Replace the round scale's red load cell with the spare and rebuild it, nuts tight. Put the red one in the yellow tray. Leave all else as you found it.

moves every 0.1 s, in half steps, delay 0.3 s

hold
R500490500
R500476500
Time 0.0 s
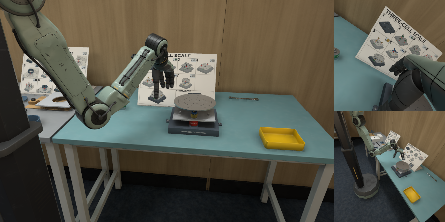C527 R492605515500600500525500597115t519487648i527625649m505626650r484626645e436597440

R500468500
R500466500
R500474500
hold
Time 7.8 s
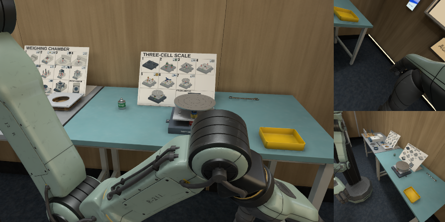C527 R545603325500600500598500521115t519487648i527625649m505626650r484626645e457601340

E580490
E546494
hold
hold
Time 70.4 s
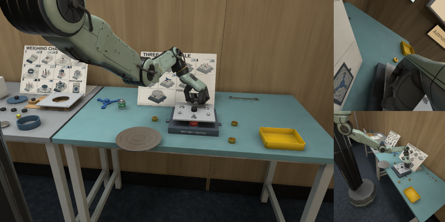C527 R536627525500600500591500458006t522538628i524574631m508552589r487548580e475564454

R477502485
R479502506
R483500522t501500500
R492500529t501499500
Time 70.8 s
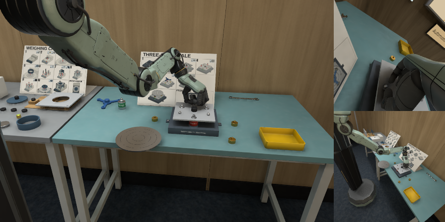C527 R533627519500600500591500458006t522538629i524574631m508552589r487548580e473572449

R506500528
R519500521
R527502509
R524502495
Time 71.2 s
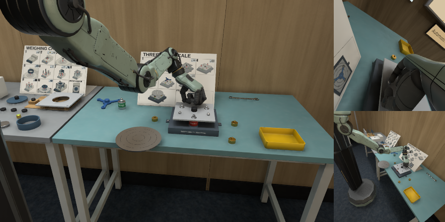C527 R531627523500600500590500457006t522539629i523577632m508552589r487548580e472569451

R518498480
R506498470
R494500468
R481504473t495504498
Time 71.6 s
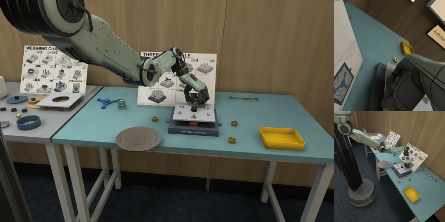C527 R536627524500600500591500458005t523538629i524574631m508552589r487548580e475564454

R476504483t496505498
R480502503
R483500524t500501500
R493500531t501499500
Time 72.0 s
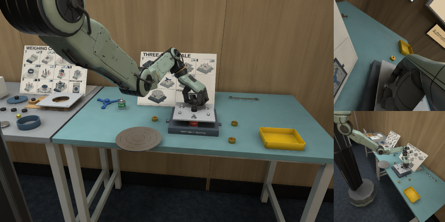C527 R533627519500600500591500458006t522538629i524574631m508552589r487548580e473571449

R506498528
R519500521
R525502510
R523502493
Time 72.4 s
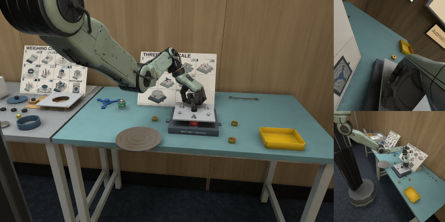C527 R531627523500600500590500457006t522539628i523576631m508552589r487548580e472569451

R517500478
R506498470
R494500468
R484502474t495504499
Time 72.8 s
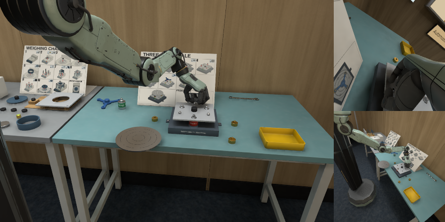C527 R536627524500600500591500458006t523538628i524574631m508552589r487548580e475564454

R477502485t496505498
R480502503
R483502522t500501500
R492500529t501499501
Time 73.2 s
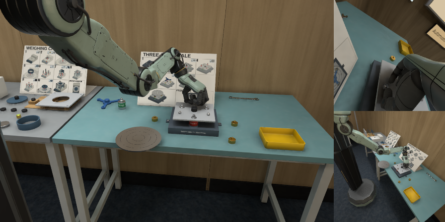C527 R533627519500600500591500458006t522538629i524574631m508552589r487548580e473571449

R506498528
R519500521
R525502510
R524500495
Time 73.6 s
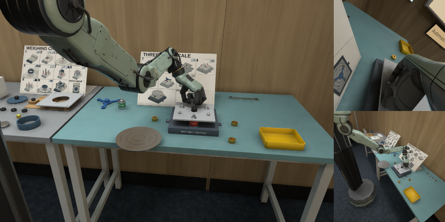C527 R531627523500600500590500457006t522539629i523577632m508552589r487548580e472569451

R518498480
R506500470
R494500468t499501499
R484502474t497504498
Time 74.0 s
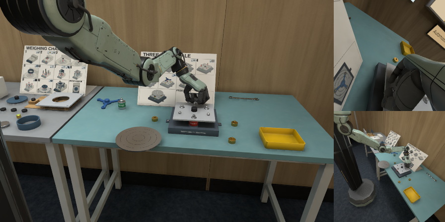C527 R535627525500600500591500458005t522539629i524574631m508552589r487548580e475564454

R480504486t497505498
R491506505
R504506522t500501500
R505504519t500499500
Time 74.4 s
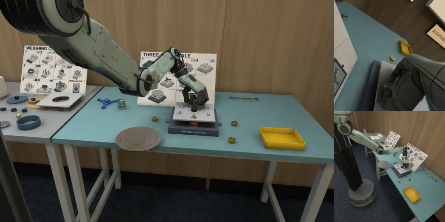C527 R533627519500600500591500458006t522538629i524574631m508552589r487548580e473572449

R500504506t501499500i500501500
hold
Ri500501501
R499502498
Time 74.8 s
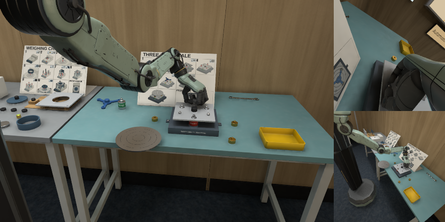C527 R534627522500600500591500458005t522539629i524573630m508552589r487548580e473568451

R493500488
R488498479i499501501
R484498493
R486500514
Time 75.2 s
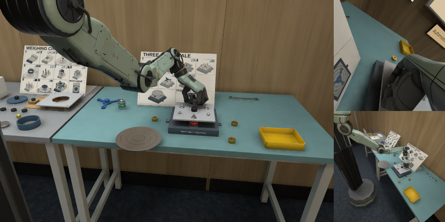C527 R533627522500600500591500458006t522538628i524574630m508552589r487548580e473569451

R496500527
R509500529
R519500523
R525502510i501496498
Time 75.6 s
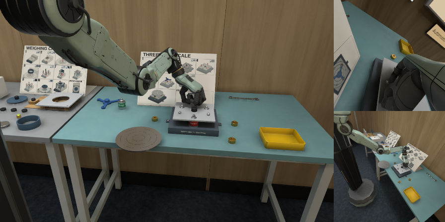C527 R530627522500600500591500458007t522538628i523576631m508552589r487548580e471571450

R525500493i501497499
R517498478
R506500470
R492500469i499500500
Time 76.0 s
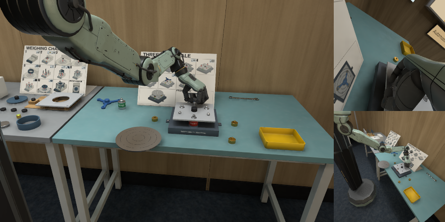C527 R535627525500600500591500458006t522538628i524574630m508552589r487548580e474563454

R482502475t497504499
R478504487t497505498
R479502506t498503499i500501500
R483500522t500501500
